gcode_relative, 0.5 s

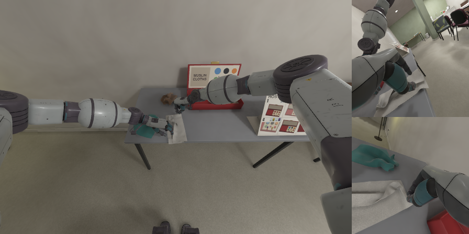R 787 -20 65, 6 9 -99, 57 81 11, 0, tips 20 48 153, 27 63 155, 9 54 87. L 571 52 72, 0 -43 -90, 2 90 -43, 15, tips 22 -33 153, 23 -83 155, 9 -55 93. Base. Head 0 48. Camera 127 0 732, 67 0 -74, 0 -100 0

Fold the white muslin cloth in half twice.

T1 G91 G1 X6.0 Y-8.6 Z-0.8 A-1.2 B0.1 C-4.0 S0.0
T2 G91 G1 X0.0 Y0.0 Z0.0 A0.0 B0.0 C0.0 S14.6
